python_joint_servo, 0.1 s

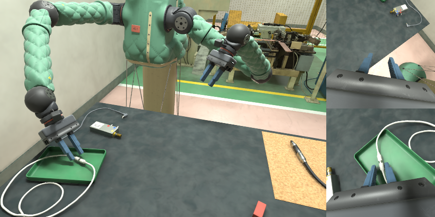R joints 98 4 -127 58 -27 37 -57, 994 179 29, 12 60 -79, 98 -19 0, 24. L joints -7 61 31 128 -93 89 -13, 569 509 189, 44 -38 -81, -65 -76 0, 45. Torso joints 608. Camera 1392 646 534, -80 -32 -51, -38 92 2
right.servo_j([1.717, 0.073, -2.212, 1.010, -0.467, 0.650, -0.998])
right.gripper.move(0.024)
left.servo_j([-0.121, 1.066, 0.533, 2.237, -1.623, 1.554, -0.229])
left.gripper.move(0.045)
torso.move(0.608)

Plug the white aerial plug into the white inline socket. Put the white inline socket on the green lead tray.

right.servo_j([1.768, 0.102, -2.227, 1.066, -0.447, 0.650, -0.992])
left.servo_j([-0.121, 1.066, 0.534, 2.238, -1.623, 1.555, -0.229])
